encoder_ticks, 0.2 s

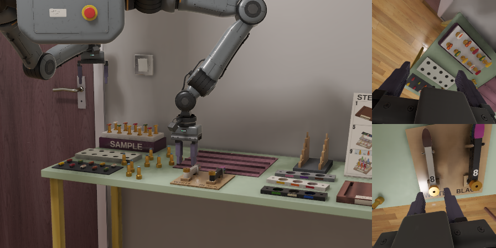R joints -45 83 -56 127 15 -41 104, -13 -364 72, 0 0 -100, -46 -89 0, 40. L joints 34 -16 -30 76 13 -114 22, 533 -44 283, 0 0 -100, 0 -100 0, 94. Torso joints 669. Base. Camera -1977 -113 582, 97 -12 -19, -13 -99 0
1537,2996,1413,3490,2217,1583,3229,40,2438,1868,1703,2917,2194,752,2295,94,669,0,0,2048

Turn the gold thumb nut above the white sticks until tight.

1503,3082,1390,3575,2294,1572,3222,40,2438,1869,1703,2917,2194,751,2295,94,669,0,0,2048
